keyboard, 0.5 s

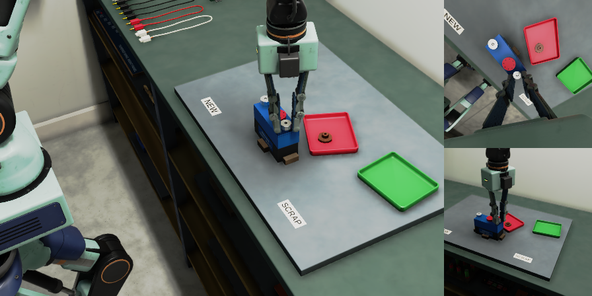R 69 645 783, 0 100 0, 100 0 1, 20. Base. Camera 761, -5 67 74, 100 7 0

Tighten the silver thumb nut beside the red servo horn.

> a3 w1 e23 z15
